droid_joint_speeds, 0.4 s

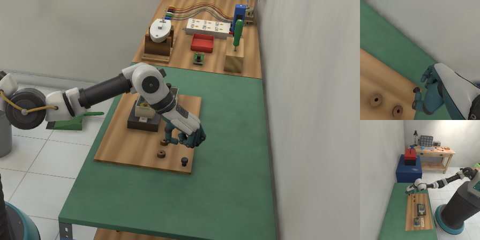R joints 42 29 70 8 -75 24, 600 -512 62, 0 0 -100, 82 -57 0, 15, tips 17 26 106, 17 68 107, 6 44 74, -10 40 66, -21 39 59. Torso joints 294. Base. Camera 52 -1354 791, 45 71 -54, 87 -48 9

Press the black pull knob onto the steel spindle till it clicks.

[0.04, 0.02, -0.20, 0.04, 0.14, -0.06, 0.84, 0.000, 0.000, 0.000, 0.000, 0.000, 0.000, 0.000, 0.000, 0.000, 0.000, 0.000, 0.000, 0.000, 0.000, 0.000, 0.000, 0.000, 0.000, 0.000]
